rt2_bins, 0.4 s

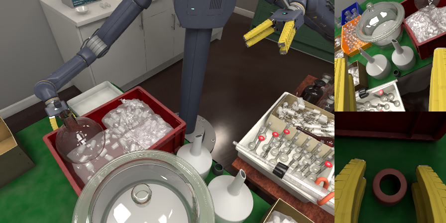R 485 -669 26, 63 44 -64, 57 -82 0, 70. L 500 108 475, 53 -73 -44, -85 -44 -29, 110. Camera 1122 -254 833, -68 5 -73, 6 100 1

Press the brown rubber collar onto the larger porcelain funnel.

0 128 128 128 128 128 128 159 128 128 128 128 128 128 0
